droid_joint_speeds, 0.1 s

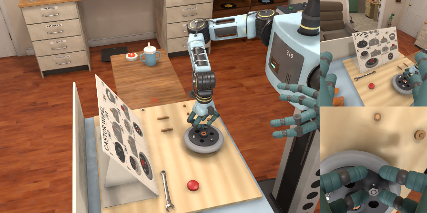R joints 80 30 -97 111 77 -82 -119, 385 -55 61, 0 0 -100, -93 -36 0, 13, tips 19 -15 109, 19 14 109, -19 14 109, -19 -14 109. L joints -4 48 72 134 -68 91 -90, 334 346 445, 78 -56 -28, -55 -83 11, 112, tips 19 66 131, 19 -66 131, -19 -66 131, -19 66 131. Torso joints 741. Base. Camera 721 883 942, -14 -78 -62, -98 21 -4

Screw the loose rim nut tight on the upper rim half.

[0.01, 0.00, -0.01, 0.00, 0.01, 0.01, -0.22, 0.89, 0.000, 0.000, 0.000, 0.000, 0.000, 0.000, 0.000, 0.000, 0.000, 0.000, 0.000, 0.000, 0.00, 0.00, 0.00, 0.01, 0.00, 0.00, 0.00, 0.00, 0.000, 0.000, 0.000, 0.000, 0.000, 0.000, 0.000, 0.000, 0.000, 0.000, 0.000, 0.000, 0.000, 0.000, 0.000, 0.00]
